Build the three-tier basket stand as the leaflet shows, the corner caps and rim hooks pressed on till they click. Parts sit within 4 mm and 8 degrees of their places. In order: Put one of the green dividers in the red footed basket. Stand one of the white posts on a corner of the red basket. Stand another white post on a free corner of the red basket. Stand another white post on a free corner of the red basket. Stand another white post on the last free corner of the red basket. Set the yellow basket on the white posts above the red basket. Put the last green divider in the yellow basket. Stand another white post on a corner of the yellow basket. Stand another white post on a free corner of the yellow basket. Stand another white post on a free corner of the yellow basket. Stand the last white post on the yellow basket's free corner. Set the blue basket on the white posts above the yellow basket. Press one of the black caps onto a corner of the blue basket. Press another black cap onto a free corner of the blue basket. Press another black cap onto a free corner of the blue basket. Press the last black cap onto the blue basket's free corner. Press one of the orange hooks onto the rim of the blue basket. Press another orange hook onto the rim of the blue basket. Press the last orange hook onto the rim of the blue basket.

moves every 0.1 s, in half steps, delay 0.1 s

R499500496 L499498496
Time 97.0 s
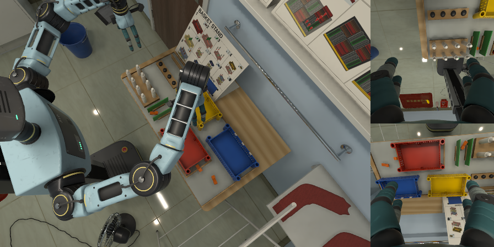C572 R509676326500600500451500587111t519434631i519566631m481566631r481434631e478644259 L442684413500600499549499413112t519566631i519434631m481434631r481566631e373661412

B503498498
B512492494
R501500496 B523483489
B533476484
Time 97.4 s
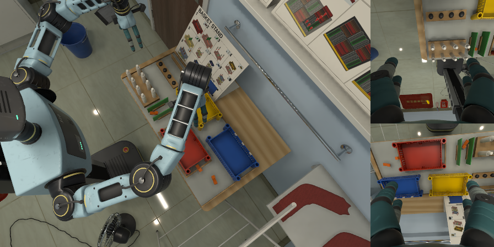C572 R512675324501600500452501588111t519434631i519566631m481566631r481434631e481644258 L446684412501600499548499412112t519566631i519434631m481434631r481566631e376661412

L514502494 B540471480
B544469478
B543470478
B538473480
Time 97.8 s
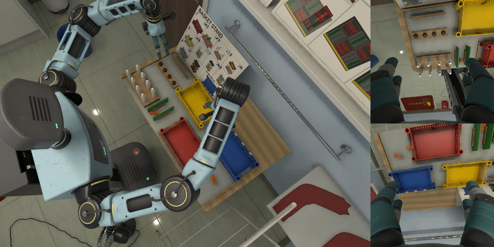C572 R538676312499600500457500590111t519434631i519566631m481566631r481434631e499645250 L478684405500600499543499410112t519566631i519434631m481434631r481566631e404661409

B531478484
B521485490
B510493495
hold
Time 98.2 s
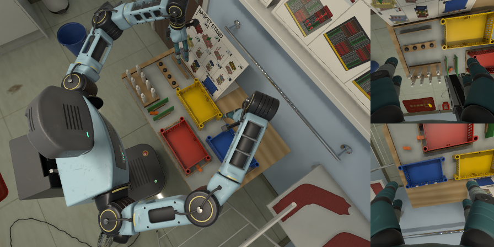C572 R553676304500600500461500592111t519434631i519566631m481566631r481434631e514644242 L496684399500600499539500408112t519566631i519434631m481434631r481566631e425661406

hold
hold
hold
hold
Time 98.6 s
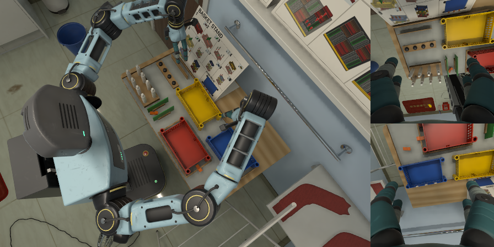C572 R551675304500600500461500592111t519434631i519566631m481566631r481434631e514644241 L495684399500600499539499408112t519566631i519434631m481434631r481566631e426661405

hold
hold
hold
hold
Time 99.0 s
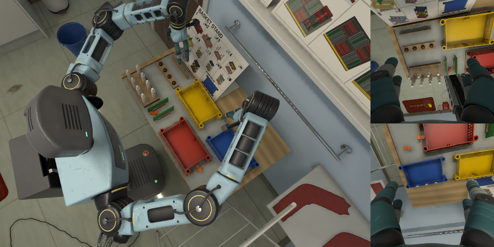C572 R553676304500600500461500592111t519434631i519566631m481566631r481434631e514644242 L496684399500600499539499408112t519566631i519434631m481434631r481566631e427661405

hold
hold
L497506489t500495500i500505500m500505500r500495500
L490514476t500488500i500512500m500512500r500488500e489498503
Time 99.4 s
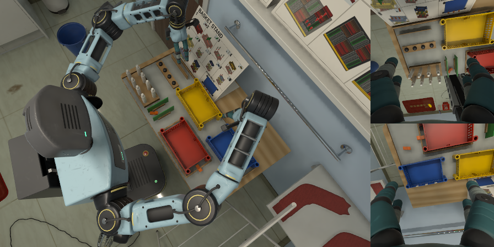C572 R552676304500600500461500592111t519434631i519566631m481566631r481434631e514644242 L496684399500600499539499408112t519566631i519434631m481434631r481566631e427661405

L481532454500498500500t500488500i500512500m500512500r500488500e477494506
L475550431500496500500t500489500i500511500m500511500r500489500e470496508
L470566416500494500500t500489500i500511500m500511500r500489500
L467574410500492500500t500489500i500511500m500511500r500489500
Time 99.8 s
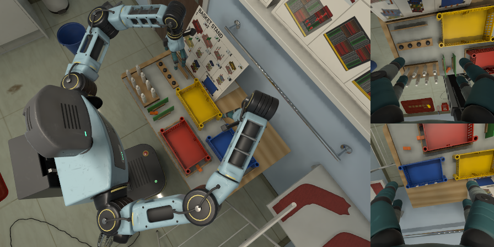C572 R552676304500600500461500592111t519434631i519566631m481566631r481434631e514644242 L493691390500600500540500409089t519552631i519447631m481447631r481553631e423661406

L467580410499492501500t500489500i500511500m500511500r500489500
L469582411497492500500t500489500i500511500m500511500r500489500
L469586414497492500500t500489500i500511500m500511500r500489500
L469588417499490499500t500489500i500511500m500511500r500489500
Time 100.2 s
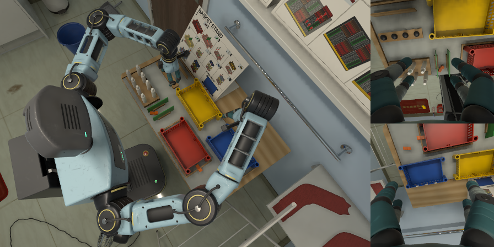C572 R552676304500600500461500592111t519434631i519566631m481566631r481434631e514644242 L487705375500600500545500411062t519538631i519460631m481460631r481540631e420665408

L470592418499490499500t500488500i500512500m500512500r500488500
L472594423499492501500t500488500i500512500m500512500r500488500
L475596425499492501500t500488500i500513500m500513500r500488500
L475598431497492500500t500494500i500511500m500511500r500488500
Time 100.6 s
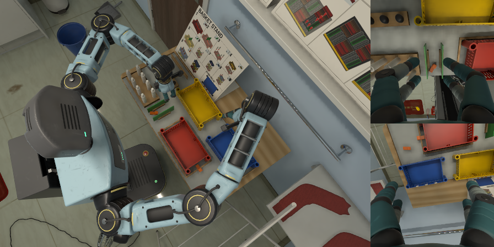C572 R552676304500600500461500592111t519434631i519566631m481566631r481434631e514644242 L483720362500600501550501413039t519526631i519471632m481471632r481529632e422670407

L476600438499494499500t500496500i500506500m500506500r500494500
L479600449499494499500t500498499i500503499m500503499r500498499
L487592465t500494499i500507498m500507498r500494498
L493580482t500499500i500502500m500502500r500498500
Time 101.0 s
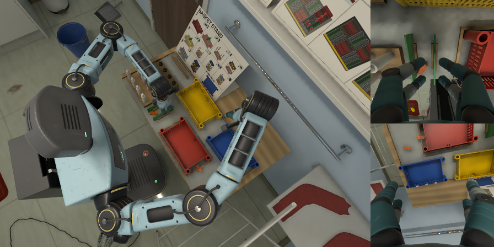C572 R552676304500600500461500592111t519434631i519566631m481566631r481434631e514644242 L479741350499600500554501416021t519518631i519481631m481481631r481520631e427677406

L497562494i500501500m500501500
L497544497
L499524499
hold
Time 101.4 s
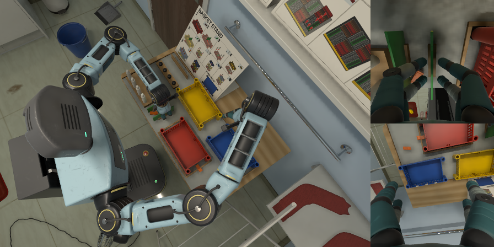C572 R552676304500600500461500592111t519434631i519566631m481566631r481434631e514644242 L478752349499600500554500416018t519517631i519483631m481483631r481518631e428683404

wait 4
L499498499
L497496497
hold
L499498499
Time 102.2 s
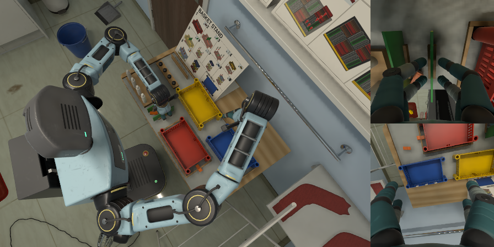C572 R552676304500600500461500592111t519434631i519566631m481566631r481434631e514644242 L478752349500600500554500416019t519517631i519483631m481483631r481518631e428683404

hold
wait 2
Lt500495500i500505500m500505500r500494500
hold
Lt500494500r500494500
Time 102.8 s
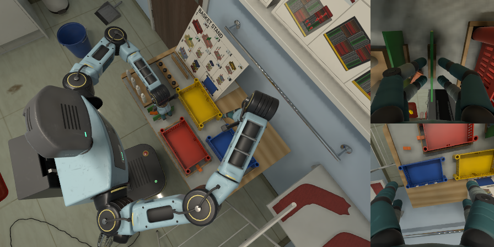C572 R552676304500600500461500592111t519434631i519566631m481566631r481434631e514644242 L478752349500600500554500416017t519517631i519483631m481483631r481517631e428683404

Lt500494500i500505500m500505500r500494500
Lt500494500i500505500m500505500r500494500
Lt500494500i500505500m500505500r500494500
Lt500495500i500505500m500505500r500495500
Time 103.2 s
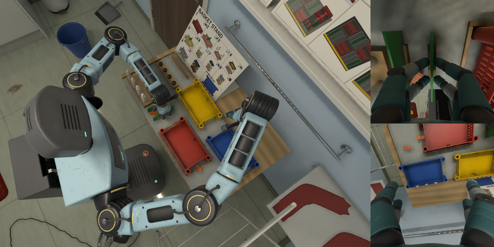C572 R552676304500600500461500592111t519434631i519566631m481566631r481434631e514644242 L478752349500600500554500416004t519509631i519489631m481489631r481510632e428683404

Lt500497498i500504498m500504498r500496498
Lt500493496i500511495m500511495r500489494
Lt500489493i500518490m500518490r500482490
L499490499t500487493i500519490m500519490r500481489
L499474499t500488494
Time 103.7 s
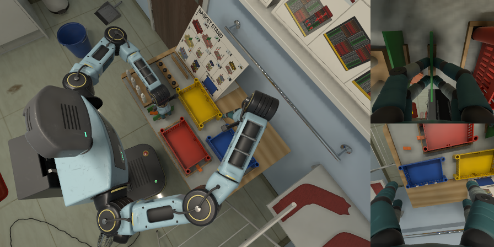C572 R552676304500600500461500592111t519434631i519566631m481566631r481434631e514644242 L478752349500600500554500416000t519506631i519491631m481492631r481507631e428683404

L503450491
L510424479r500482490
L522408460e545466488
L534404441e569462475
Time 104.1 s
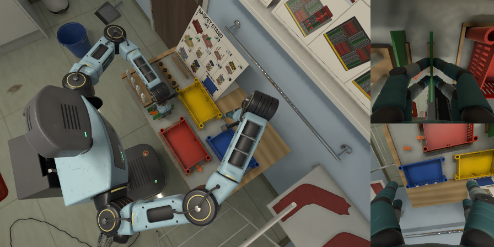C572 R552676304500600500461500592111t519434631i519566631m481566631r481434631e514644242 L479744348500600500554500416000t519506630i519492631m481492631r481506631e429681404

L545412427
L554422416
L559440407
L562458398
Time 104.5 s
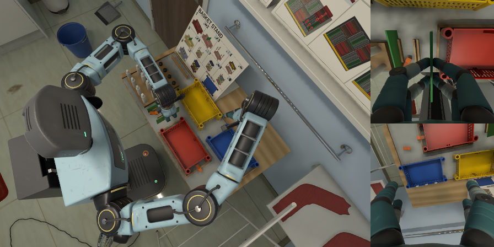C572 R552676304500600500461500592111t519434631i519566631m481566631r481434631e514644242 L485730338500600500554500416000t519506630i519492631m481492631r481506631e443674398

L563480394
L565504393500498497500
L561526403
L552542417
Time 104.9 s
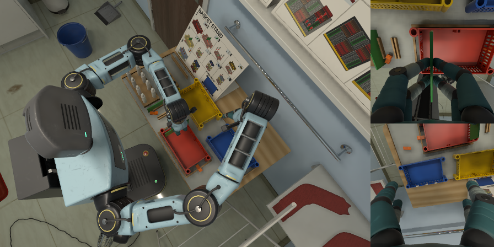C572 R552676304500600500461500592111t519434631i519566631m481566631r481434631e514644242 L499723318499600501554501416000t519506630i519492631m481492631r481506631e460673382

L537546441
L519546466
L507534487
L500520497
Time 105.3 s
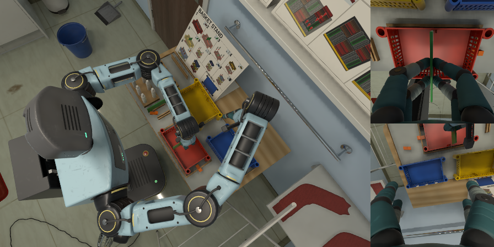C572 R553676304500600500461500592111t519434631i519566631m481566631r481434631e514644242 L507731305499600501555501416000t519506630i519492631m481492631r481506631e467676370

hold
hold
hold
hold
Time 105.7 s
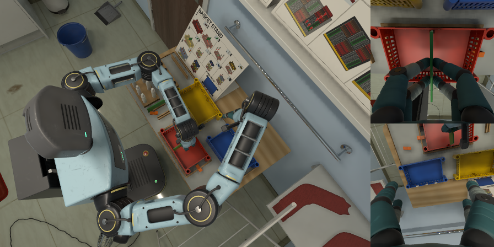C572 R552676304500600500461500592111t519434631i519566631m481566631r481434631e514644242 L507733305500600500555500416000t519506630i519492631m481492631r481506631e467677370

hold
L497500503
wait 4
L497502500500502500500t500489495i500519490
L499504501500502503500
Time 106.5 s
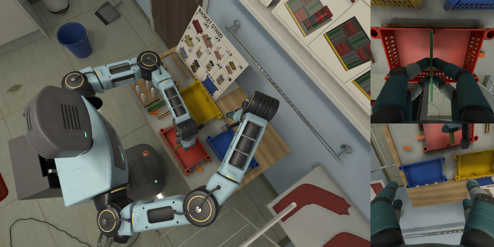C572 R552676304500600500461500592111t519434631i519566631m481566631r481434631e514644242 L507734305500600500555500416000t519506630i519492631m481492631r481506631e467677370

L499508501
L497510500
L497512500
L497512500
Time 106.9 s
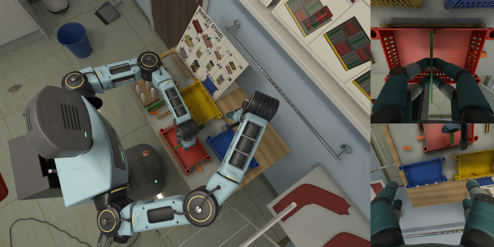C572 R552676304500600500461500592111t519434631i519566631m481566631r481434631e514644242 L507735305499600500554501416000t519506630i519492631m481492631r481506631e467678370

L497514500
L497514500
L497512500
L497512500
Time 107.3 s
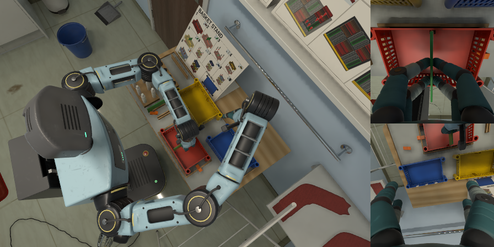C572 R552676304500600500461500592111t519434631i519566631m481566631r481434631e514644242 L507737305499600500554501416000t519506630i519492631m481492631r481506631e467679370

L497512500
L496512501
L496512501
L497512500
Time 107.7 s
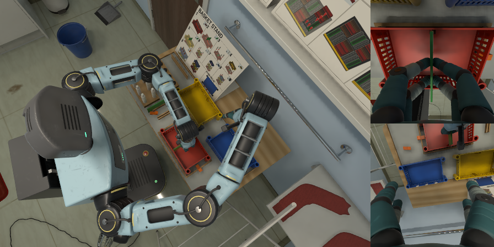C572 R552676304500600500461500592111t519434631i519566631m481566631r481434631e514644242 L507740305499600500554501416000t519506630i519492631m481492631r481506631e467680369

L497512500
L497512500
L497514500
L497514500
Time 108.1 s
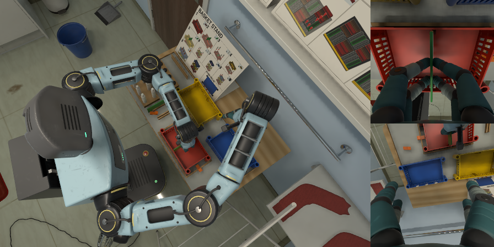C572 R552676304500600500461500592111t519434631i519566631m481566631r481434631e514644242 L507743305499600500554501416000t519506630i519492631m481492631r481506631e467681369

L497512500
L499512501
L499512501
L497512500
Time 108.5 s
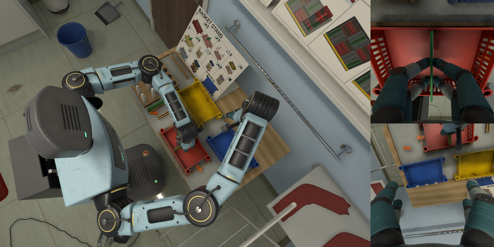C572 R552676304500600500461500592111t519434631i519566631m481566631r481434631e514644242 L507745305499600500554501416000t519506630i519492631m481492631r481506631e467682369

L496512501
L496512501
L496514501
L496512501
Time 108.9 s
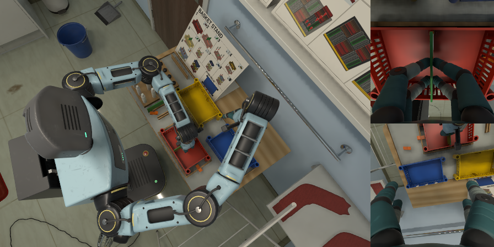C572 R553676304500600500461500592111t519434631i519566631m481566631r481434631e514644242 L507748305499600500554501416000t519506630i519492631m481492631r481506631e467683369

L497508500
hold
hold
Lt500490496m500519490r500483491
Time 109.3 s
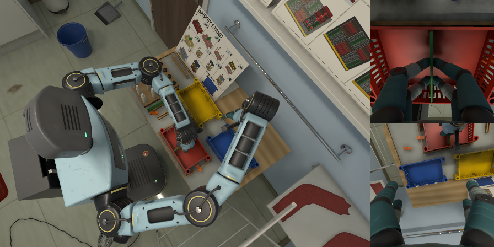C572 R552676304500600500461500592111t519434631i519566631m481566631r481434631e514644242 L507749305499600500554501416000t519506630i519492631m481492631r481506631e466684369

hold
Lt500492497i500515493m500515493r500487494
Lt500497499i500505498m500505498r500495498
Lt500501500i500499500m500499500r500501500
Lt500503500i500497500m500497500r500503500
Lt500505500i500495500m500495500r500505500
Lt500507500i500493500m500493500r500507500
Li500496500m500496500
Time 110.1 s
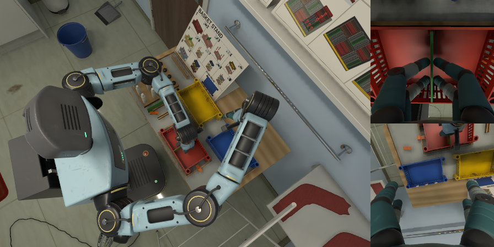C572 R552676304500600500461500592111t519434631i519566631m481566631r481434631e514644242 L507749305499600500554501416007t519510631i519488631m481488631r481510631e466684369

hold
R497498497 L497496500
R507492481 L499482501
R519488460 L497466503
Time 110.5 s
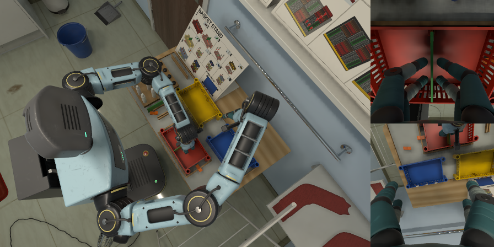C572 R553676304500600500461500592111t519434631i519566631m481566631r481434631e514644242 L507749305499600500554501416014t519515631i519485631m481485631r481515631e466684369

R536484434 L493454507500496500500
R548484413 L487446513499492499500t500506500i500494500m500494500r500506500
R555488400 L475434534496482499500t500509500i500491500m500491500r500509500
R556494399 L460426556491472497500
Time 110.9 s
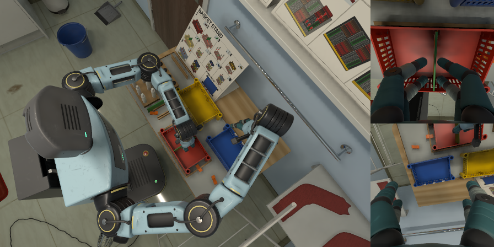C572 R559673294500600500461500592111t519434631i519566631m481566631r481434631e515644236 L506742306499600500556500417016t519516631i519484631m481484631r481516631e466681371

R553500404 L450424572489462497500t500505500
R545504416 L446430576487458499500m500497500
R536508434 L446438576487458502500
R523508453 L449446573489458503500
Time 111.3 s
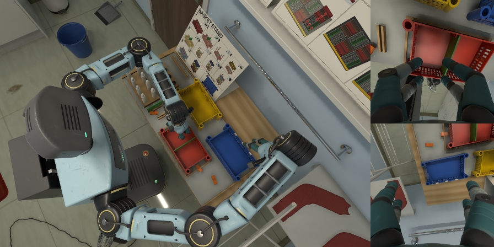C572 R570673274499600500461499592111t519434631i519566631m481566631r481434631e515645228 L497727319503600493574493433032t519524631i519476631m481476631r481524631e457676386

R512506473 L452454573487458504500
L452460573486458503500
L452464573486456503500
L450470574487456504500
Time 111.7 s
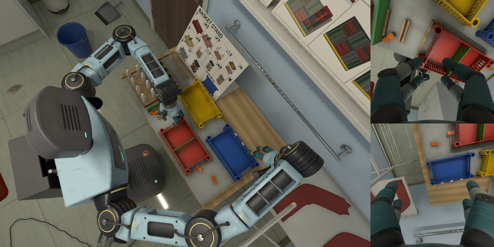C572 R573674269499600500461500592111t519434631i519566631m481566631r481434631e515646226 L489719332505599485589489455033t519525631i519476631m481475631r481524631e442674399

L452476576486458506500
L450480577485458507500
L450488577485458507500
L448496580486458509500
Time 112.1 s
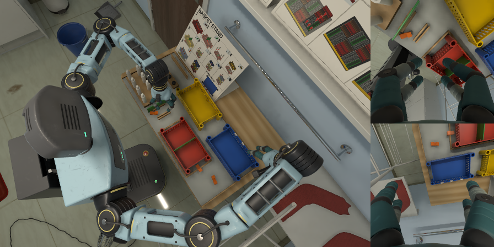C572 R573674270500600500461500592111t519434631i519566631m481566631r481434631e515646226 L481715345508597478598488481033t519525631i519476631m481475631r481524631e423673407

L446506584486460509500
L446516587485460510500
L446536587485460510500
L449554582485460510500
